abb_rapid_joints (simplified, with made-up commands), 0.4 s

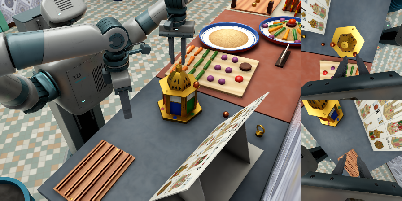R joints 145 26 -114 106 -42 83 12, 467 -96 241, 0 0 -100, 82 -58 0, 42. L joints 136 53 -98 124 -52 98 7, 403 256 205, 1 0 -100, -90 -43 -1, 33. Torso joints 487. Base. Camera 939 -449 794, -53 52 -67, 75 66 -8
T_ROB_R: MoveAbsJ [145.1,25.7,-113.8,106.0,-42.3,83.4,11.9], v10, fine, tool0;
T_ROB_R: g_MoveTo 42.4;
T_ROB_L: MoveAbsJ [135.7,52.9,-97.7,124.1,-52.0,98.4,7.5], v10, fine, tool0;
T_ROB_L: g_MoveTo 32.7;
Set_torso [487.3];
Set_base [0.0,0.0,0.0];

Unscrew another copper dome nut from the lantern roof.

T_ROB_R: MoveAbsJ [145.1,25.7,-113.8,106.1,-42.4,83.3,12.0], v10, fine, tool0;
T_ROB_L: MoveAbsJ [134.9,54.0,-98.1,128.9,-52.2,95.7,10.9], v80, fine, tool0;
Set_torso [488.2];
Set_base [-0.1,0.1,0.0];
